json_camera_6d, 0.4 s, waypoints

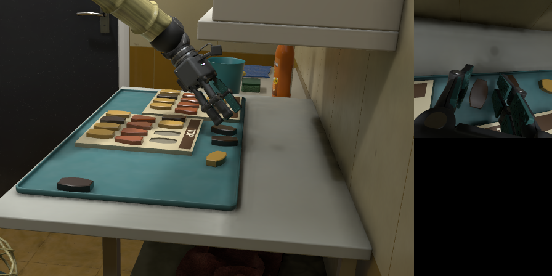R 43 -63 1231, 60 79 -5, -43 27 -86, 47. Camera 390, 5 -95 -32
{"arm": {"position": [0.043, -0.063, 1.231], "rotation": [0.671, -0.543, -0.505, -0.429, 0.271, -0.862], "gripper": 0.047}}

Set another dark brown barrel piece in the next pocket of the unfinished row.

{"arm": {"position": [0.042, -0.047, 1.236], "rotation": [0.670, -0.544, -0.505, -0.431, 0.270, -0.861], "gripper": 0.047}}
